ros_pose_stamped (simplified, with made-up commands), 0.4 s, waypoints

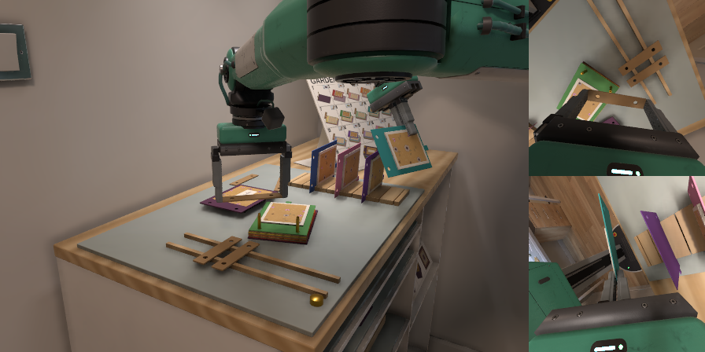R 394 30 166, -51 17 -84, 81 -23 -54, 4. L 533 406 98, 0 1 -100, 64 77 0, 104. Base. Camera 94 936 335, 59 -76 -29, -79 -61 0
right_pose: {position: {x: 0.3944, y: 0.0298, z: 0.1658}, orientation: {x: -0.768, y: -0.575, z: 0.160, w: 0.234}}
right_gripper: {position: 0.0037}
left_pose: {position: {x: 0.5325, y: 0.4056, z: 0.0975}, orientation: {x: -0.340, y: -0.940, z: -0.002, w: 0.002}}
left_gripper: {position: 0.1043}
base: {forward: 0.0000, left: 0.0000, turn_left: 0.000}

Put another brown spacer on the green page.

right_pose: {position: {x: 0.3942, y: 0.0549, z: 0.1784}, orientation: {x: -0.772, y: -0.450, z: 0.212, w: 0.395}}
right_gripper: {position: 0.0000}
left_pose: {position: {x: 0.5072, y: 0.3559, z: 0.0877}, orientation: {x: -0.537, y: -0.843, z: 0.002, w: 0.000}}
left_gripper: {position: 0.0983}
base: {forward: 0.0000, left: -0.0002, turn_left: 0.000}
